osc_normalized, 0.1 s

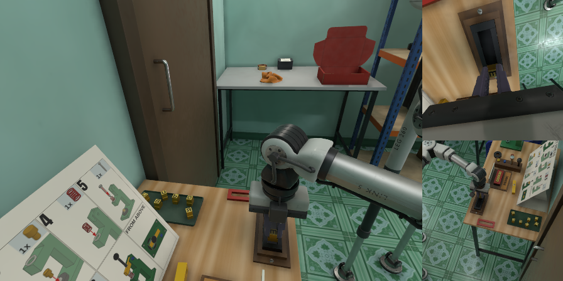R 684 53 55, 0 -1 -100, -91 42 -1, 15. Base. Camera 863 359 491, -14 -85 -50, -98 20 -6

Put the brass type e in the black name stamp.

[-0.001, 0.001, -0.014, 0.000, 0.000, 0.000, 0.99, 0.000, 0.000, 0.000]
